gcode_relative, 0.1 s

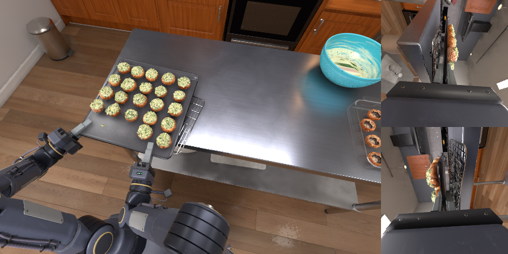R 368 89 48, 100 7 2, 2 0 -100, 7. L 408 338 47, 86 -50 2, -2 0 100, 7. Camera 150 -94 676, 45 9 -89, 21 -98 0

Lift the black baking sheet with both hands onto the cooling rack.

T1 G91 G1 X0.0 Y0.1 Z-6.2 A0.0 B0.0 C0.0 S0.0
T2 G91 G1 X-0.3 Y-0.4 Z-6.2 A0.0 B0.0 C0.0 S0.2
